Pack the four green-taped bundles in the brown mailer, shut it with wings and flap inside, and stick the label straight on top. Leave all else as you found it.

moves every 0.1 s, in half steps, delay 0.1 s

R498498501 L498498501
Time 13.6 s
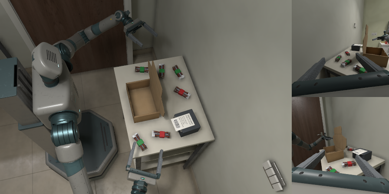C562 R511786332521507597595520478128e434839266 L516788505571510430431490429128e396825544

B496499499
B485497495
B470494490
B456491486
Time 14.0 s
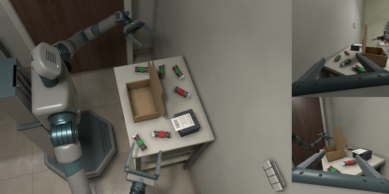C562 R505786328522507597595521477128e427839262 L513789502570510429430490430128e393825541

B446489483
B440488481
B439488480
B442488481
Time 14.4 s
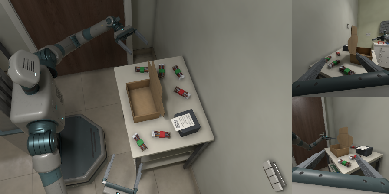C562 R479786311527507596594520472128e399839251 L495788484566510425426490433128e379825531

L500500500 B449489483
B460492487
B473495491
hold
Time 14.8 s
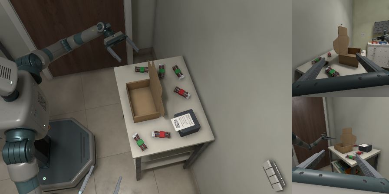C562 R459785300531507595593520468128e377839243 L483788472563510423424490436128e368825523

hold
R503500501
hold
hold
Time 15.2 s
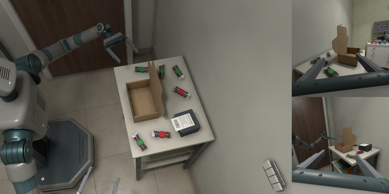C562 R460786300531507595592521468128e376839243 L483788472563510423424490436128e368825523

hold
hold
hold
hold
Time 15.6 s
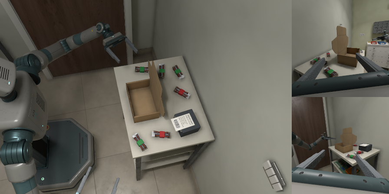C562 R459786300531507595592520468128e376839242 L483788472563510423424490436128e368825523

hold
L516504497507504502487
L536512495514508506467
L567522491525512511500
L587530489534516514491
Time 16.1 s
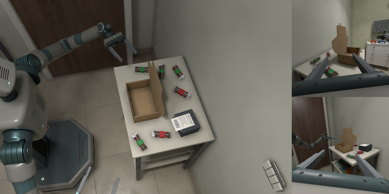C562 R459786300531507595592520468128e376839242 L486789472561514422422491438095e374822524

L599536489538518515500
L603538488541520516500
L604538490541520516500
L606536490543520518500
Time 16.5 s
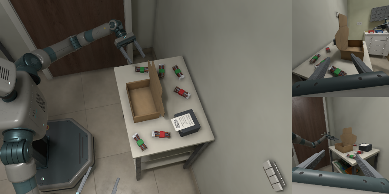C562 R459786300531507595592520468128e376839242 L502795470550534421416496445086e396811521

L606536491543518518500
L606534491543518518500
L605534494543518518500
L604532496541518516500
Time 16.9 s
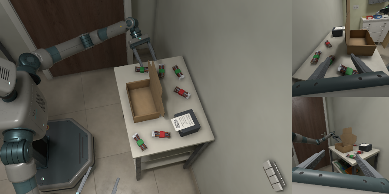C562 R459786300531507595592520468128e376839242 L519801468538555425411499455086e419797511

L590528499536516516500
L573522498531512511500
L546512498521508508500
hold
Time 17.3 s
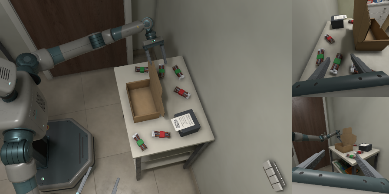C562 R459786300531507595592520468128e376839242 L533806468526570434407499463086e436780497

L507502502
hold
hold
hold
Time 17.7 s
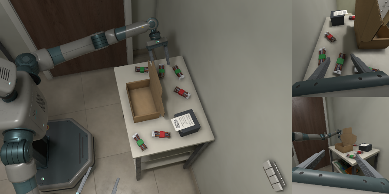C562 R459786300531507595592520468128e376839243 L535806468524573436407500464086e437778495

L501514496500496500500
L501530491500494500500
L504546486500492500500
L505554484
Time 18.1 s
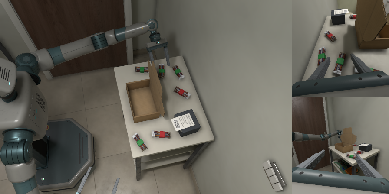C562 R459786300531507595592520468128e376839242 L536810467526573437408500462086e437781496

L507554481499494498500
L507550481
L503536484
L501520491500500500500
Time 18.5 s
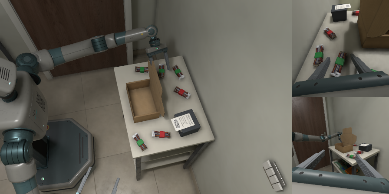C562 R459786300531507595592520468128e376839242 L537818464528573438409500460086e436787495

hold
hold
hold
L498498501500500500460
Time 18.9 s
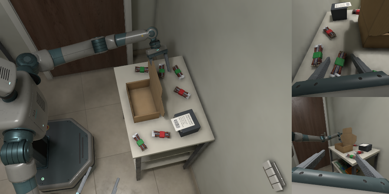C562 R459786300531507595592520468128e376839242 L537820463527573438408500460086e436787495

L498498501500500500460
L498498501500500500460
L498498501500500500460
L498498501500500500490
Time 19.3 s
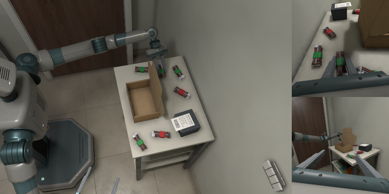C562 R459786300531507595592520468128e376839242 L537820463527573438408500460034e436787495

L498498501500500500490
L496498501500500500490
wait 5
L497498499
hold
hold
hold
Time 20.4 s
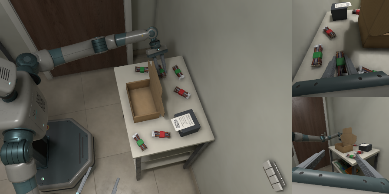C562 R459786300531507595592520468128e376839242 L537820463527573438408500460034e436787495

hold
L496498499
hold
hold
L496496501
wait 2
L497476503
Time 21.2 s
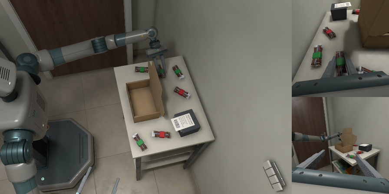C562 R459786300531507595592520468128e376839242 L537819463527573438408500460034e436787495

L493454504
L476428503500494500500e486492521
L454418500498488501500
L431432493496480501500
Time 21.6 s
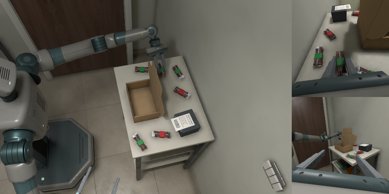C562 R459786300531507595592520468128e376839243 L535813463528573438409500458034e434786498

L410456487495474504500
L394478477494468506500
L381484469492462507500
L372480461490458507500
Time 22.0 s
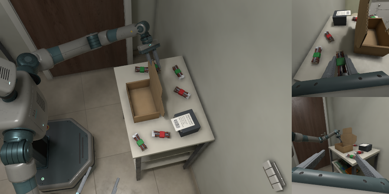C562 R459786300531507595593520468128e376839243 L522806461536573442416498445034e420795511

L375464451488456508500
L392446444486454509500e438516543
L424428434485452507500e480498517
L458424427487452506500e517488493
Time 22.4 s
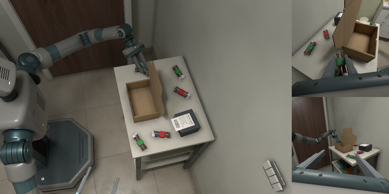C562 R459786300531507595593520468128e376839242 L504800454547572449433491426034e408798520

L485438427492450502500e542482474
L500458429499448503500
L508482432503448501500
L511496436506448500500
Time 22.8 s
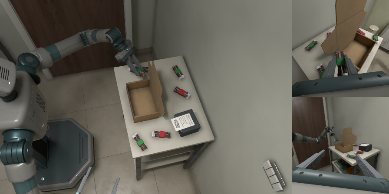C562 R459786300531507595592520468128e376838243 L501791443558571461456487411034e416795515

L514506439508448499500
L512514439510448499500
L513516441511448501500e582482415
L511518442511448501500e579464418
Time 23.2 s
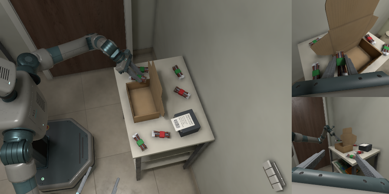C562 R459786300531507595592520468128e376839243 L503793433566573482482492402034e428794503

L511518442511448501500e578438421
L510516446510450499500e572426423
L506514454508458499500e559428435
L504510467506468500500e545442444
